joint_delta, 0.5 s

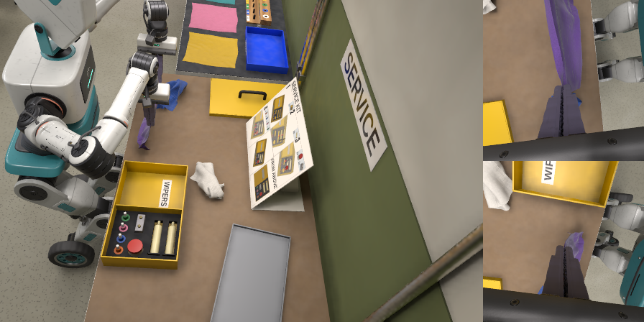R joints 119 46 -86 114 -59 96 -15, 357 -146 200, 0 14 -99, -100 5 0, 2. L joints 128 31 -98 105 -53 86 -20, 368 65 200, -2 -14 -99, -100 6 1, 2. Torso joints 239. Base. Camera 471 -1063 1131, 15 62 -77, 99 -8 13

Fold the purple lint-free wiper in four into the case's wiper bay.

R465487461455447471447498 L452481475450453482459499 B500500500
